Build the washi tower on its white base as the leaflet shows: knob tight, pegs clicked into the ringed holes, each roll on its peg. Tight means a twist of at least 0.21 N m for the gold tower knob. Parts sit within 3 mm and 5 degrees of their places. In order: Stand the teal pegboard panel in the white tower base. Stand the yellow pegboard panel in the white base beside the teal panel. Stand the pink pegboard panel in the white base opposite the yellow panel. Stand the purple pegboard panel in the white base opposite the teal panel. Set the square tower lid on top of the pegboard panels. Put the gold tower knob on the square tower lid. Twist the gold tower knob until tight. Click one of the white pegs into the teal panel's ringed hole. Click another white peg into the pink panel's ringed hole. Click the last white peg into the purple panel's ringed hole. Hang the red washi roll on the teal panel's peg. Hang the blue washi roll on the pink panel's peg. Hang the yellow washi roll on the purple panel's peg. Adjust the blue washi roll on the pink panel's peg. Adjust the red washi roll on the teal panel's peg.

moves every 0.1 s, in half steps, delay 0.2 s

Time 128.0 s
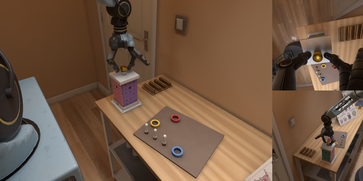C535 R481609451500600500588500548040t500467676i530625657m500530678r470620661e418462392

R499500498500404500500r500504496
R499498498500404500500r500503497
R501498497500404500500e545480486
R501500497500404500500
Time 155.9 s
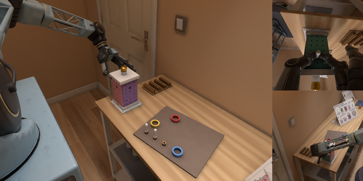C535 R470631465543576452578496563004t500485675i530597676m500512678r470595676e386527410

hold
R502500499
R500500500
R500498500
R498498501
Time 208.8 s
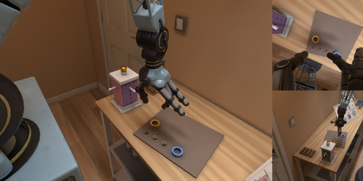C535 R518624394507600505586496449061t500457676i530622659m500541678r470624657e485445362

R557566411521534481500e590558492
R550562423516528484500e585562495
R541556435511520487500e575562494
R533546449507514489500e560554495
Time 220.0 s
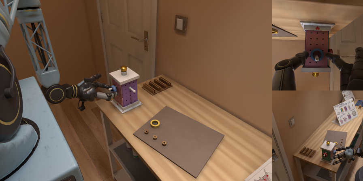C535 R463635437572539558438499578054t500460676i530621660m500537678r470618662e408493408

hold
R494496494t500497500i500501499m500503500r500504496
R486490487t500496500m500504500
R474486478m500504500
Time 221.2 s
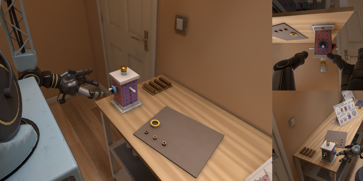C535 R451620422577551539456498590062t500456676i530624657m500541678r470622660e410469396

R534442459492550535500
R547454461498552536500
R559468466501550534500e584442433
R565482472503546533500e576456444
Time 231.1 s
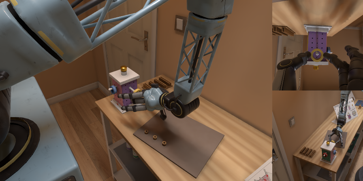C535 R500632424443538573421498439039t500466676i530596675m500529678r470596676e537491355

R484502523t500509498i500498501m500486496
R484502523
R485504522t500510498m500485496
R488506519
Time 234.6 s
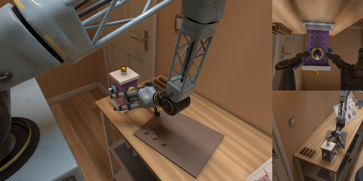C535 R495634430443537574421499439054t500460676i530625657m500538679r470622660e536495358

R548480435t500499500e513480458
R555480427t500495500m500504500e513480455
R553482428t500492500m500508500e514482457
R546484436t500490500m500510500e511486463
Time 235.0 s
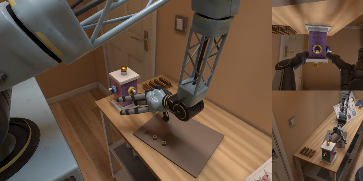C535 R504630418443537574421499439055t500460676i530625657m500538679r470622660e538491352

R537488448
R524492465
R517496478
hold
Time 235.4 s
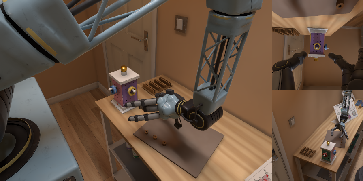C535 R514627406443537574421499439073t500451676i530625657m500547679r470622660e540487344

R503500498
hold
hold
hold
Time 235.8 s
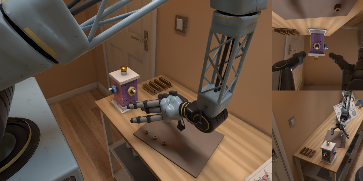C535 R515627404443536574421499439075t500450676i530625657m500548679r470622660e541487342

R490490499495490496500
R480478498491480489500
R471464498485470481500
R463458496480460477500
R460454498478454474500
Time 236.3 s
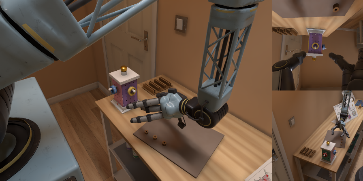C535 R513625403440541568425500434075t500450676i530625657m500548679r470622660e537482344

R455452498476450470500t500501500m500498500r500503497
R453450499479448468500t500505500m500495500
R452452498484446465500
R452454498488444463500t500505500m500495500
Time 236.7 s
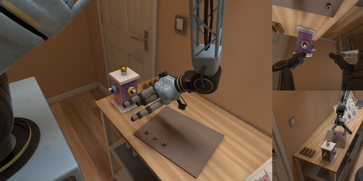C535 R505616402432561541449501414075t500450676i530625657m500548679r470622660e518464354

R453456499491444464500t500505500m500494500
R452458500493444465500t500505500
R452460500496444465500t500503500i500499501m500496499r500503497
R452462500500442468500t500501500i500500501r500504497
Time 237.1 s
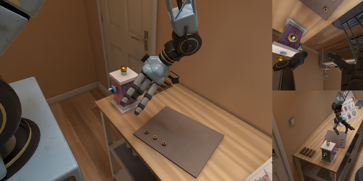C535 R495607401441580510486502401064t500455676i530625657m500542679r470621660e494449360

R452466500504440470500t500502500r500505496
R454470501506440474500
R454472501505440476500r500501498
R455474503504438486500i500501499
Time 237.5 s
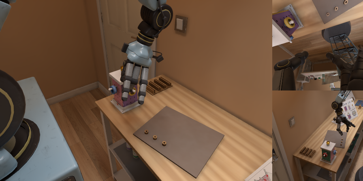C535 R486599400461592490528501404057t500458676i530625657m500538678r470623658e473438359

R456476504501434495500r500502498
R462482506499434498500
R463486508497436499500
R461488509498436501500
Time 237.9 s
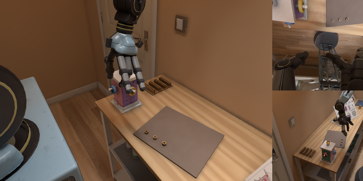C535 R477594400479596480568500427056t500459676i530623658m500538678r470620661e460433356

R464492509500434500500
R467496510500434500500
R468500512500436500500
R470504515500436500500
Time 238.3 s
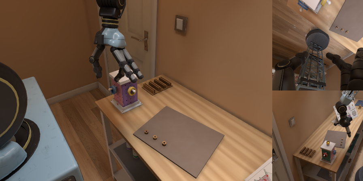C535 R470591402491595472594499467056t500459676i530623658m500538678r470623659e455432356

R471508514500436500500
R472510516500436500500
R475514517500436500500
R478518517500436500500
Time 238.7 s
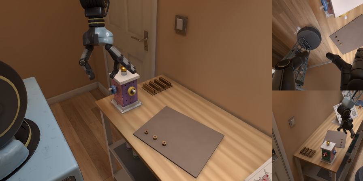C535 R463592405505595471599500515056t500459676i530623658m500538678r470623659e450432358

R479522519499436498500
R482524520497438495500
R483528522494440490500
R483530522490440483500
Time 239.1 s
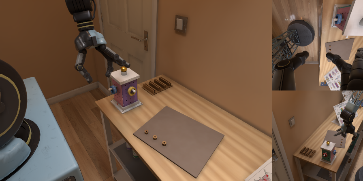C535 R459596409518595475581500559056t500459676i530623658m500538678r470623659e446433361

R484534523487442477500
R486536524488444472500
R488538523490444471500
R490540522493444467500
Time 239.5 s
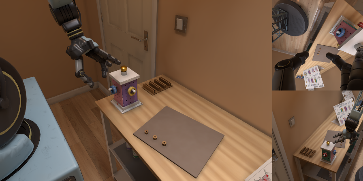C535 R456602414537591481547499588056t500459676i530623658m500538678r470623659e438439369

R491542521498446464500
R491544521500448463500
R494548522501446462500
R499550522506448462500
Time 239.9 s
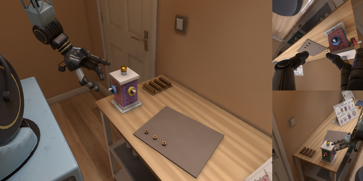C535 R454611419561579496508499600056t500459676i530623658m500538678r470623658e420448379

R500548521514450464500e383592533
R500546521517452465500e410600540
R502548520516452468500e451608556
R506548522516456472500e472610560
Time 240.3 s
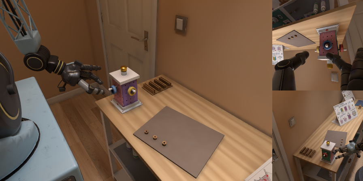C535 R454621425576560524471499596056t500459676i530623658m500538678r470623658e396465387

R513542522513464479500e465602543
R518530519510476485500e467580526
R522518517
R522510515
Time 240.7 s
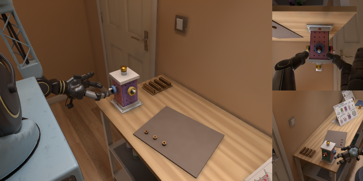C535 R455630430575542552443499582056t500459676i530623658m500538678r470623658e387486397

R519504510
R509502504
R504500502
hold
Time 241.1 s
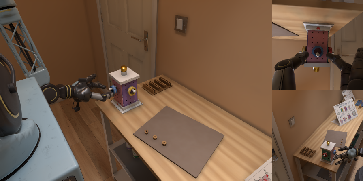C535 R459633433573538556439499579056t500459676i530623658m500538678r470623658e387492400

hold
hold
hold
R508504507t500501499m500499500r500502498
R518506515t500501500r500503497
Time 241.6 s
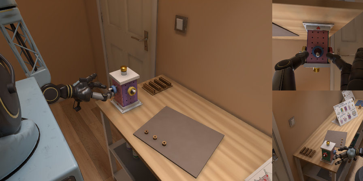C535 R459633434573538557439499579056t500459676i530623658m500538678r470623658e387492400

R521506516
R517506513r500503497
R512504509500498500500
R511504507
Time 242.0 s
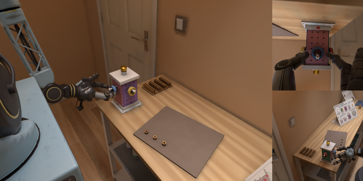C535 R462634436573538556439499580055t500460676i530623658m500538678r470623659e389494402

R510504506
R507504505
R505502504
hold
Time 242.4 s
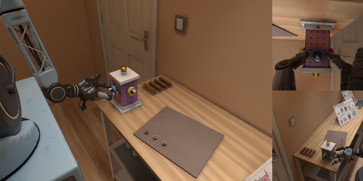C535 R464635438573538557439499579054t500460676i530623658m500538678r470623659e391495403

hold
Rt500502500m500499500r500502498
Rt500506500m500495500
Rt500509500m500492500
Rt500511500m500489500
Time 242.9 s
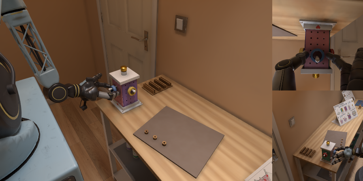C535 R465635439573538557439499579053t500461676i530623658m500537678r470622659e391495403

Rt500504500m500497500
Rt500503499i500500499m500496499r500502498
Rt500506498i500497503m500490497r500499501
Rt500508497i500493506m500487496r500494505
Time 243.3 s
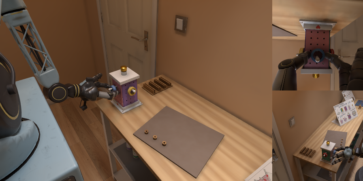C535 R465635439573538557439499579041t500467676i530623658m500532678r470621660e391495403

Ri500492506r500492506
Rt500509498i500491507m500487497r500491507
Ri500492505m500487497r500493505
Ri500493505r500493505
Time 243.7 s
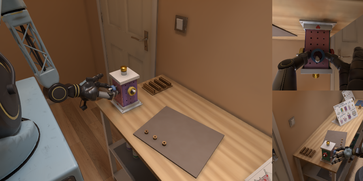C535 R465635439573538557439499579039t500468676i530615665m500530677r470615665e391495403

Rr500496503
Ri500494504r500496502
Ri500497502r500499500
Ri500499500
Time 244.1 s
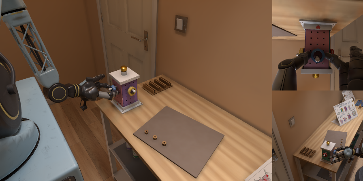C535 R465635439573538557439499579038t500469676i530608670m500530677r470608670e391495403

hold
Ri500499500
R502498499500502500500i500496502
R502498499500504500500i500494503
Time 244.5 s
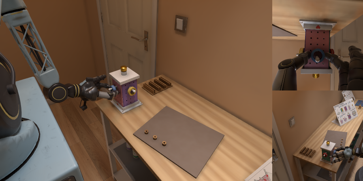C535 R465635439573538557439499579038t500469676i530605672m500530677r470602674e391495403

R503498501500504500500
R503500501500504500500i500495502
hold
R502502499i500496502
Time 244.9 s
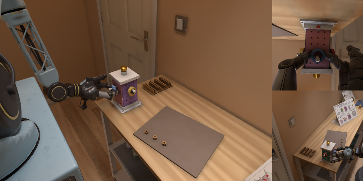C535 R465635439574538555441499580038t500469676i530600674m500530678r470602674e391495403

hold
Rt500506499i500498501m500490498r500505497
Rt500502499i500500499m500497499r500502499
Rt500499500i500502499m500501500r500501500
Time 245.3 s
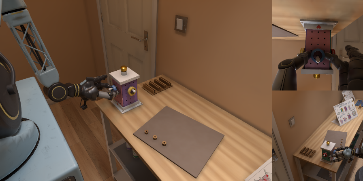C535 R466635439575538555441499581038t500469676i530596676m500530678r470602674e392495403

Ri500502499r500499500
Rt500499500
Rt500499500m500501500r500498501
Rt500496500i500505498m500503500r500501500
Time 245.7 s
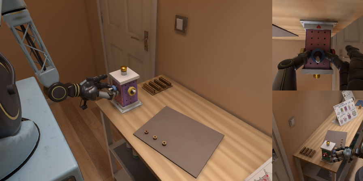C535 R466635439575538555441499581042t500467676i530597675m500532678r470601674e392495403

Rt500492500i500512493m500507500r500508495
Rt500493500i500516490m500506500r500514491
Rt500496500i500516489m500503500r500518487
Ri500516489r500515489
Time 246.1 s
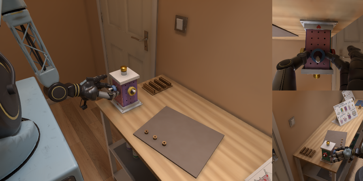C535 R466635439575538555441499581050t500463676i530604672m500536678r470605672e392495403

Ri500512491r500510491
Rr500506495
Ri500502498r500504496
Ri500504496
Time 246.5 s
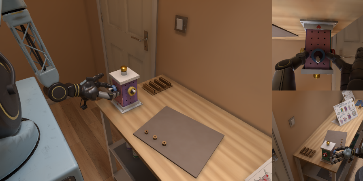C535 R466635439575538555441499581055t500460676i530623659m500538678r470621660e392495403

Ri500505496
hold
hold
R493496495i500501499
R484492488
